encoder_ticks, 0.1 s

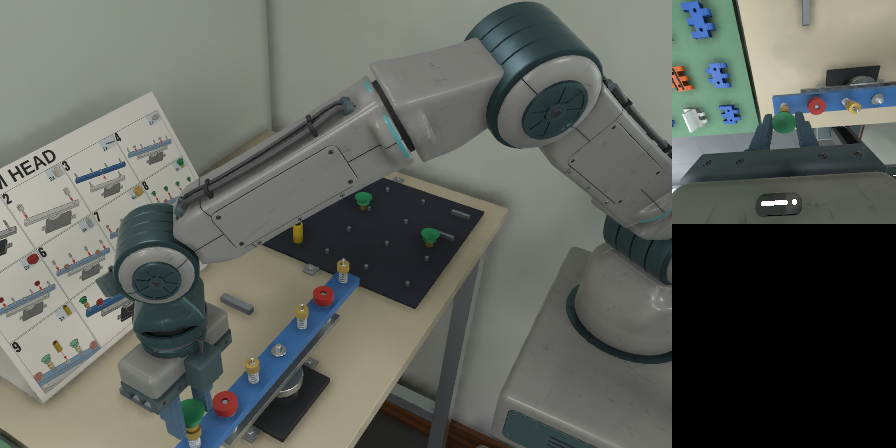R joints -59 43 -15 78 13 61 42, 445 464 149, -1 1 -100, -1 -100 -1, 32. Torso joints 566. Base. Camera 97 761 738, 40 -69 -60, -86 -51 2
1372,2536,1875,2939,2194,2739,2528,32,566,0,0,2048

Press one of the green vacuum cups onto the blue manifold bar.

1374,2547,1876,2937,2195,2733,2528,0,566,0,0,2048
